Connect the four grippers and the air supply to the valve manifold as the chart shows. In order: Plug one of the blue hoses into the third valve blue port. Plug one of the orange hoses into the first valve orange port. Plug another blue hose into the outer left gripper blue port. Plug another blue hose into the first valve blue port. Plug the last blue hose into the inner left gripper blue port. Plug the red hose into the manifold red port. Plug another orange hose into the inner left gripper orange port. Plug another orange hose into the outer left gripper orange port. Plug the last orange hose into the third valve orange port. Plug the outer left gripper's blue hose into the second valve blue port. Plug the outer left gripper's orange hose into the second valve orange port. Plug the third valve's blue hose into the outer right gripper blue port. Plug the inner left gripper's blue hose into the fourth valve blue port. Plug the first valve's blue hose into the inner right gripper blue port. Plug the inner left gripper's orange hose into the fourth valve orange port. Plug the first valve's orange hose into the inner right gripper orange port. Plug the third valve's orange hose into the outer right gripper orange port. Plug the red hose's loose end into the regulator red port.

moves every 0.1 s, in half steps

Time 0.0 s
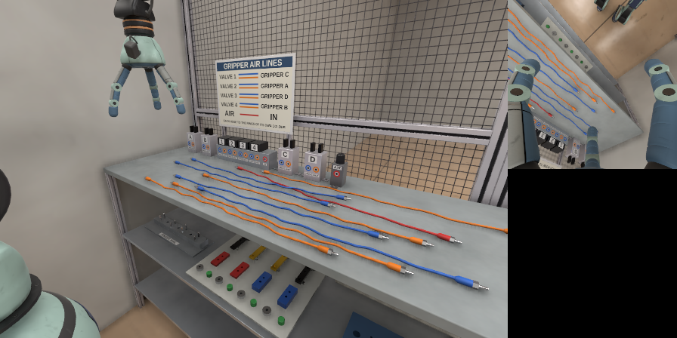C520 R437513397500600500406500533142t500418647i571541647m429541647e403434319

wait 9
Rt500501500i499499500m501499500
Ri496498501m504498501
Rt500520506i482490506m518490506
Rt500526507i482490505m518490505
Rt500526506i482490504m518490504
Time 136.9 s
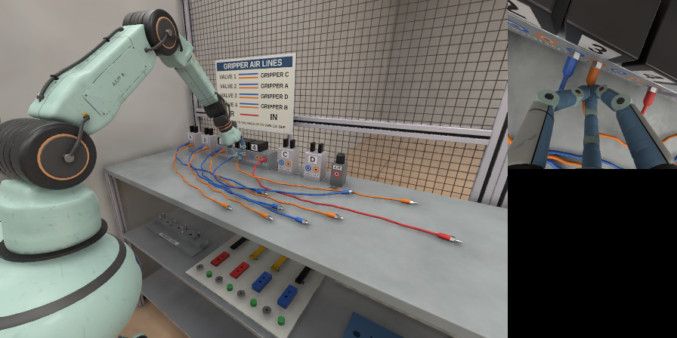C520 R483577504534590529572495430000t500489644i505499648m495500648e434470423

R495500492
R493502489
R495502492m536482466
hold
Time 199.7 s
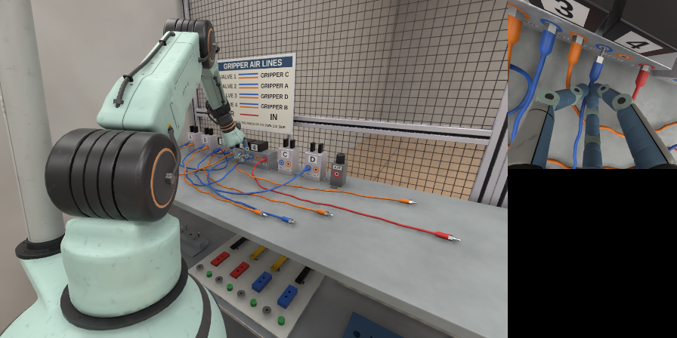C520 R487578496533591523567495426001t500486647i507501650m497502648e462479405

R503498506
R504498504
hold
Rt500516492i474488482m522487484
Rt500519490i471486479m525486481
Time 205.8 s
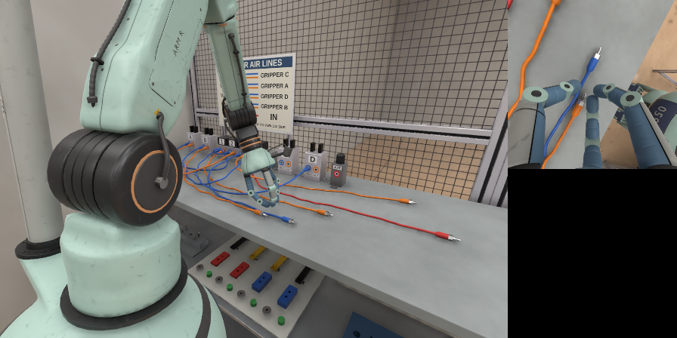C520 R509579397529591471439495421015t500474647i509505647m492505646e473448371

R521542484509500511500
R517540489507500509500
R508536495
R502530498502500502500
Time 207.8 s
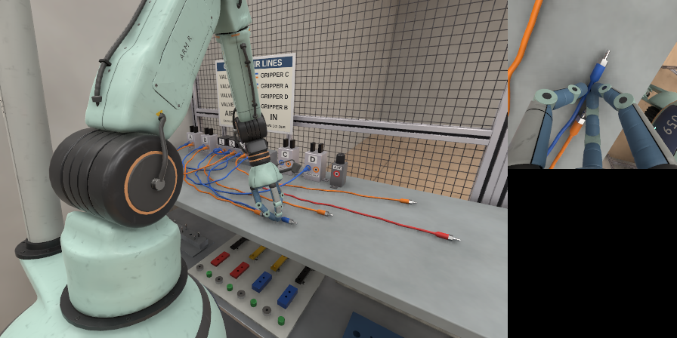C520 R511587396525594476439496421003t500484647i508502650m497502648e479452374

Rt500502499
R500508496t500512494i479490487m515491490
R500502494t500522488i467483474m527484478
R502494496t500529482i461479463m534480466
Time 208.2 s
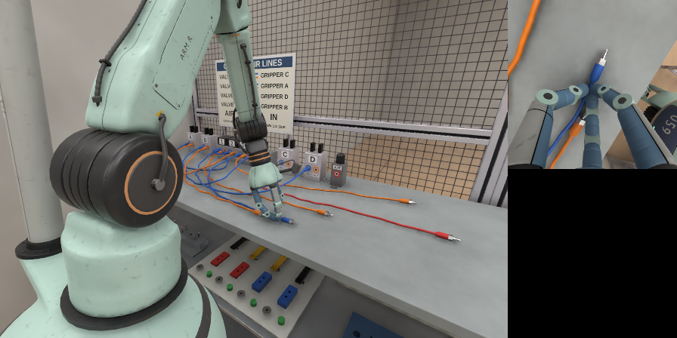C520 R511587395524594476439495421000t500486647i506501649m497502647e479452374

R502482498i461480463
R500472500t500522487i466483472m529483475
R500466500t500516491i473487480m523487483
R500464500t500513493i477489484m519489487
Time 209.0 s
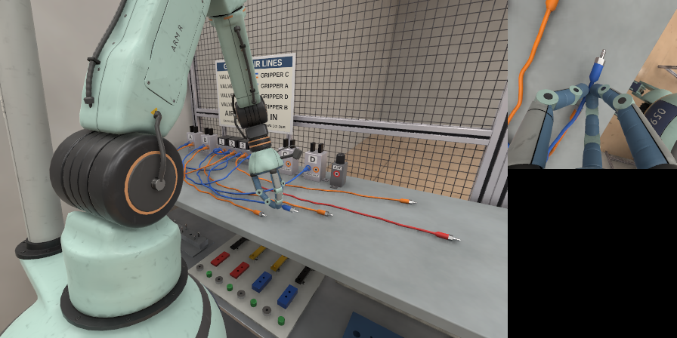C520 R512577395524594475439495421001t500485647i507501649m497502648e475447367

hold
R499492516500490498500
R497482534500480498500
R496472548500470496500
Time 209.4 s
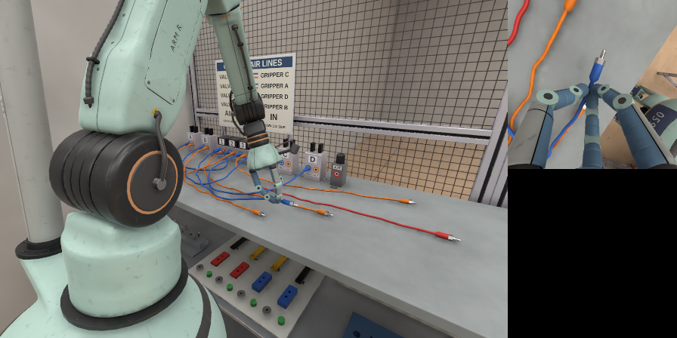C520 R511575400527594478447495415001t500485647i507501649m497502648e474446366

R497468556500464496500
R497468560500462496500
R497470562502460496500
R497472564502458496500
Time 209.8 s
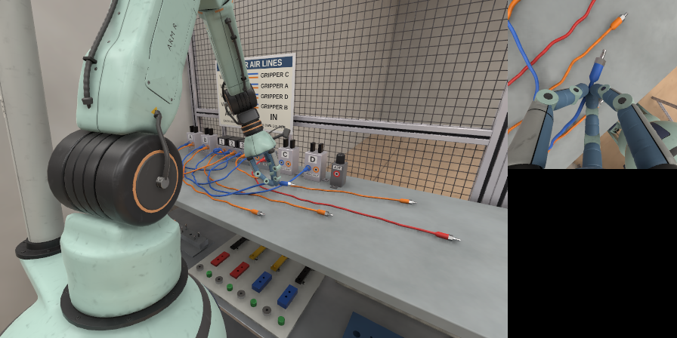C520 R511567414536593488475497403001t500485647i507501649m496502648e471445366

R495476564500460496500t500516491i473487481m523487483
R497482564500460496500t500519489i470485477m526486479
R497488562502460496500t500522488i467484474m529484476
R497494562502460494500t500524486i465482469m531483472
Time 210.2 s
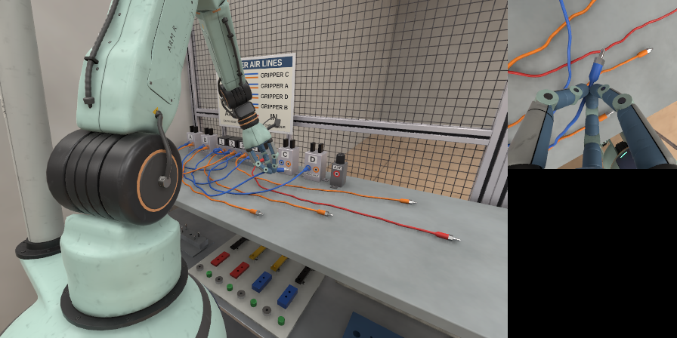C520 R511564428540591500505498400000t500486647i506501649m496501648e469446368

R497498564502458494500t500523487i466483471m530483474
R499502566500458496500t500519490i470486477m526486480
R498506568500460496500t500521488i468484473m528484476
R498510570502460496500t500524486i465482469m531483472
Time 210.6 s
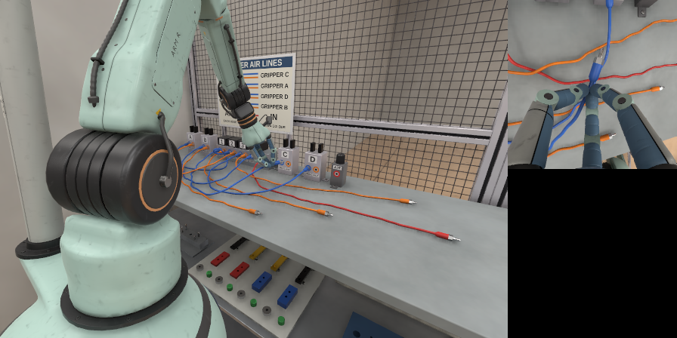C520 R510565443541590513536497407000t500486646i506501649m496501648e469448373

R496514570502458496500t500526484i462481465m534481468
R498518572502460496500t500527483i461480463m535481466
R500522572502462496500
R509528565502466496500
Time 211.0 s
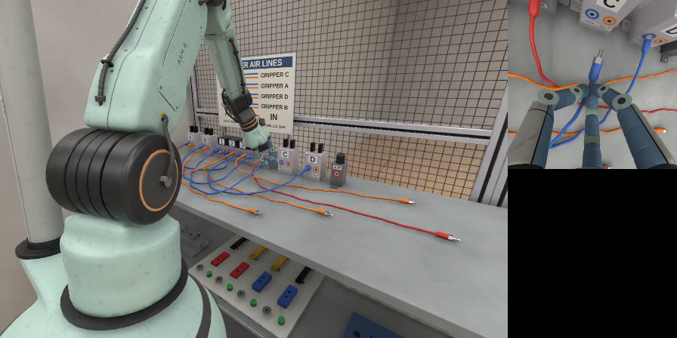C520 R510568458539589524559496419000t500486646i506501649m496501648e471454380

R515532555502472496500
R519530542502480498500
R518526528502488500500
R511516513502494500500t500524485i464482467m533482470
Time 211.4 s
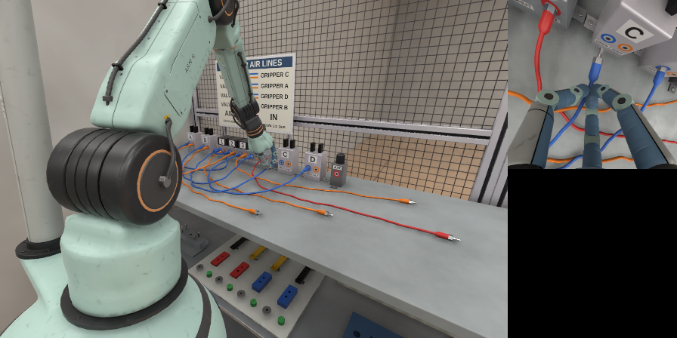C520 R514575468536588531571495430000t500486646i506501649m496501648e474460387

Rt500519489i470485476m526486479
Rt500513494i477489485m519490487
Ri477489484
hold
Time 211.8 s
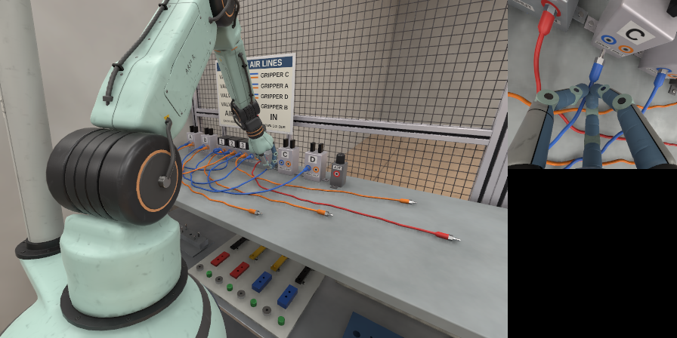C520 R514576468536588531572496430001t500486647i507501650m496502648e475461388

R502502502m520489486
R511504509498502500500
R519508514498504502500
R513506509
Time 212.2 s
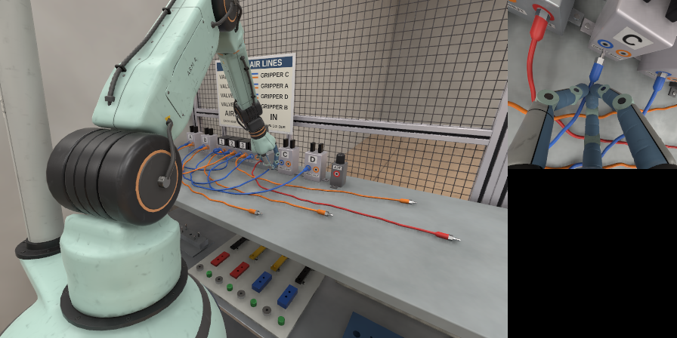C520 R516577470535589530571495429001t500486647i507501650m496502648e476463389

hold
hold
hold
R502500500
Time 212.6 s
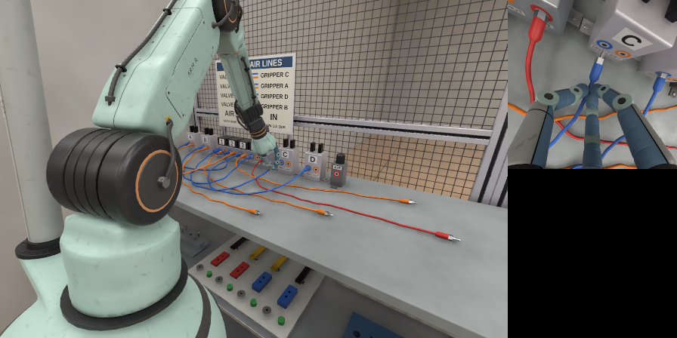C520 R517577470535589530570496429001t500486647i507501650m496502648e476463389

hold
R500500502
R500502504
R500504506
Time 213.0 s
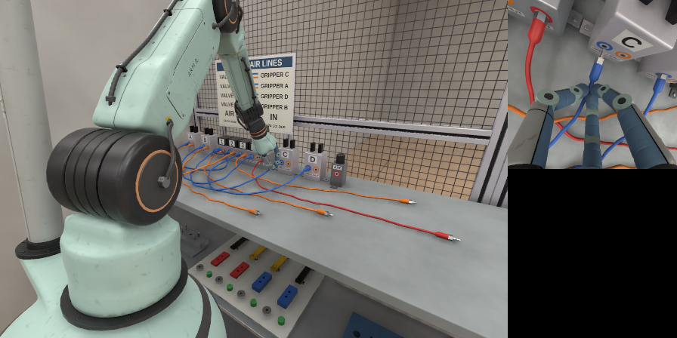C520 R517577470535589530570496429001t500486647i507501650m496502648e476463390

R502504504
R504504504
R506504504
hold
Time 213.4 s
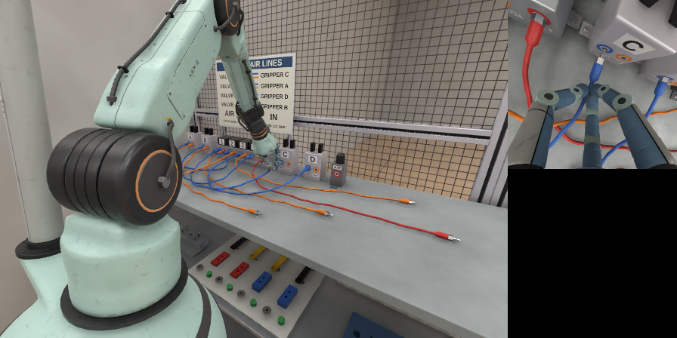C520 R518578471535589530570496429001t500486647i507501650m496502648e476464391

R504502502
R504502504
R505500506
hold
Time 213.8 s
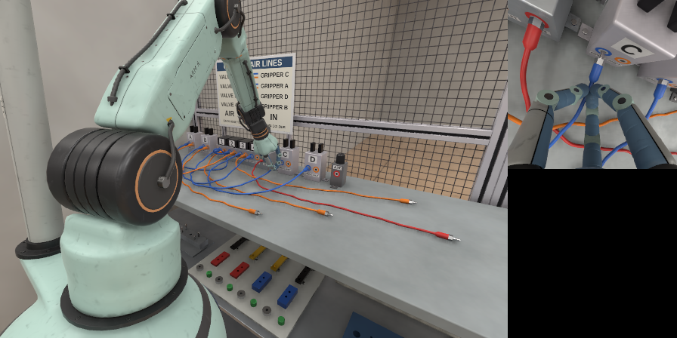C520 R519578472535589530570496429001t500486647i507501650m496502648e477465391

hold
R505500508t500516492i474487481m523487483
R509500513t500519490i470485477m526485480
R511500515t500521488i467483473m529484476
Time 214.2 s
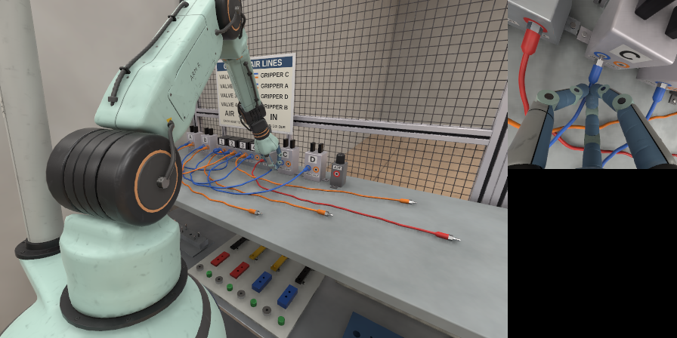C520 R519578473535589530571496429000t500486647i506501650m496502648e477466392

R513500517t500523486i465482469m532482472
R514498519t500526484i462481465m534481468
R514500521t500527483i461480463m535480466
R512502519
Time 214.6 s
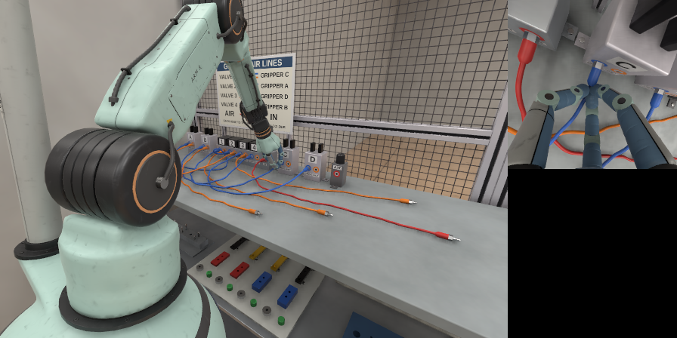C520 R521578476535589529571495429000t500487647i506501649m496501648e478468393

R507500513
R502500504
R498500500
R494500496
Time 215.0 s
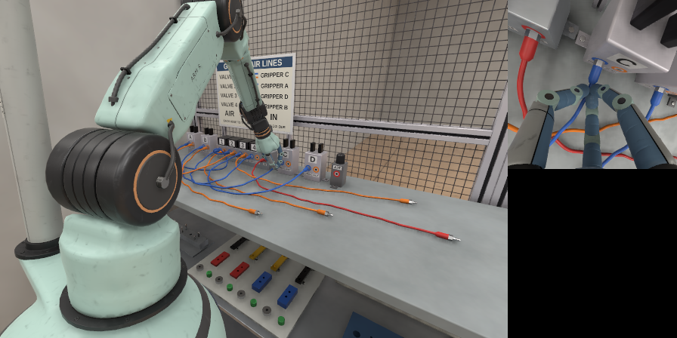C520 R521578475535589529571496429000t500487647i506501649m496501648e478467393

R493502491
R495502494
Rt500522487i467483471m530484474
Ri466483471
Rt500524485i464481467m533482470
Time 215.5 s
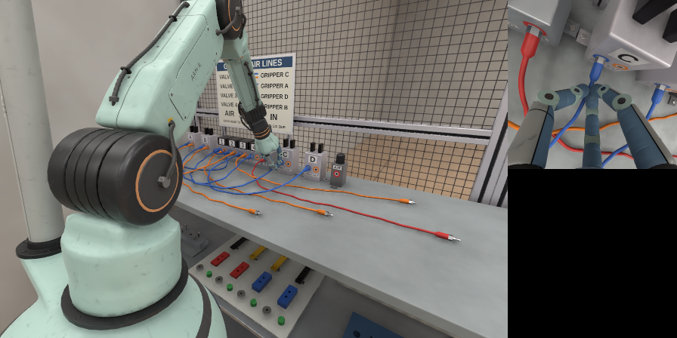C520 R520578474535589530570496429000t500486647i506501649m496502648e477466392

Rt500508494i477489482m520489484
Rt500487500i506506501m493505501
hold
Ri504505500m495504500
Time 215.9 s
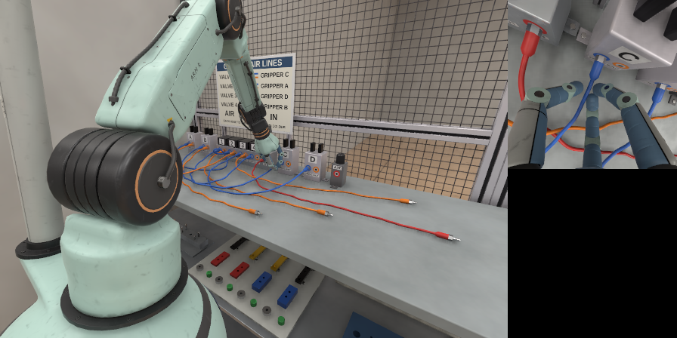C520 R520578474535589530570496429014t500475646i510505650m492505648e477466392

Ri500501498m498501499
Ri498499497
hold
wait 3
R497476494
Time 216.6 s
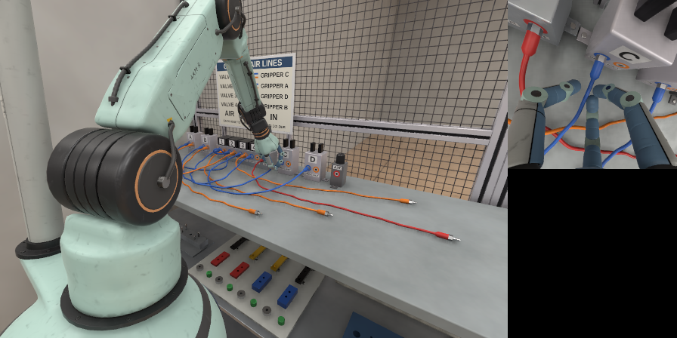C520 R520578474535589530570496429015t500474647i509505647m492505647e477466392

R489450483498502500500
R477444464498514500500
R466458447500528500500
R461480433500538500500
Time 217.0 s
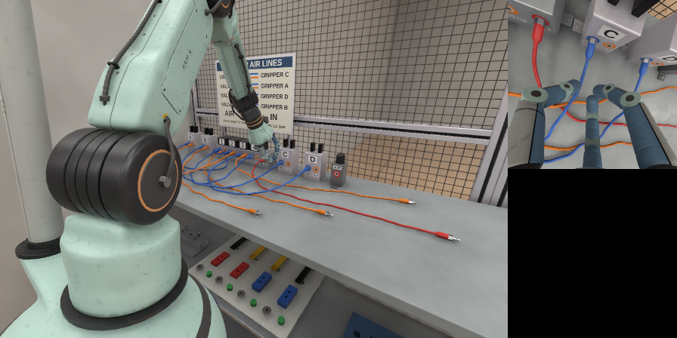C520 R515568466538589526563496422015t500473647i509505647m492505647e473458385

R458498424498546502500
R458508424498550502500
R458510424498550502500
R458510424498550502500
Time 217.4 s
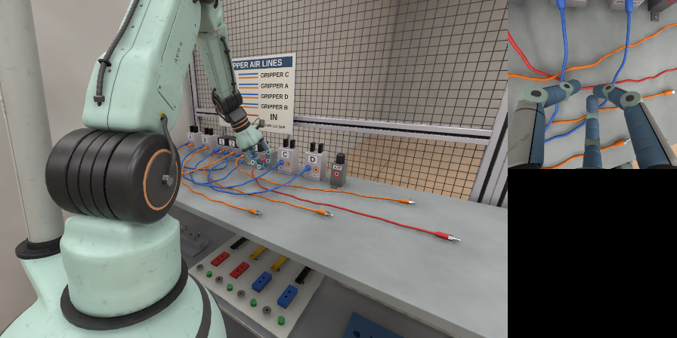C520 R505568447544589509527496404015t500473647i509505647m492505647e468453380

R458510422498552502500
R458512422498550502500
R458516422498550502500
R458518422498550502500
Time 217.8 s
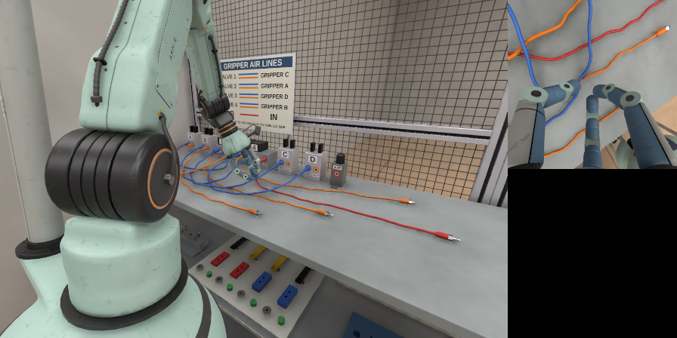C520 R497571432544589494494496400015t500473647i509505647m492505647e464450377

R458520422498550502500
R460520422498550502500
R462520427498548502500
R469516441498540502500
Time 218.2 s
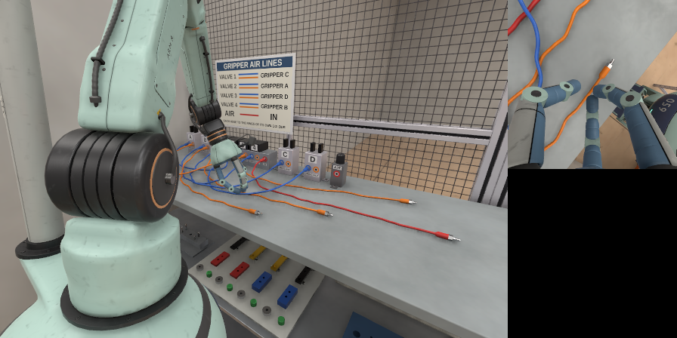C520 R487575413538590477456496410015t500473647i509505647m492505647e462449376

R477512460498528502500
R488506479
R497502494500504500500
R500500498500502500500
